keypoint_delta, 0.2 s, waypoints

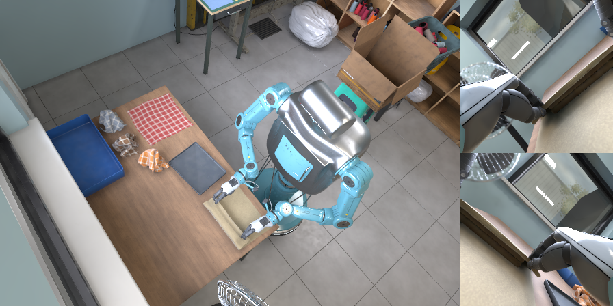R 137 1466 551, -53 74 -41, -59 -67 -45, 0, tips 16 41 126, 21 53 126, 4 47 125. L 266 1467 384, -53 74 -41, 59 67 45, 0, tips 16 -39 125, 21 -51 126, 8 -47 125. Base. Camera 1505, 12 87 48, 99 -13 0

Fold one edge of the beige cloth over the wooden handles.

R500502500t503531486i498479490m501492495 L501501501502503501497497497t502472487i498521490m498509495 B500500500
